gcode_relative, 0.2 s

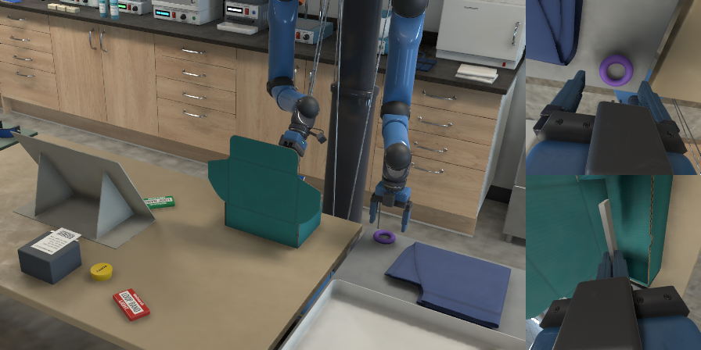R 460 -4 162, 66 -1 -75, -75 0 -66, 6. L 415 331 61, 0 0 -100, 0 -100 0, 88. Base. Camera 2003 719 1007, -79 -41 -45, -47 88 3

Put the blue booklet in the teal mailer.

T1 G91 G1 X22.1 Y-1.5 Z-19.3 A0.4 B2.3 C0.0 S0.3
T2 G91 G1 X-1.0 Y-2.5 Z-12.1
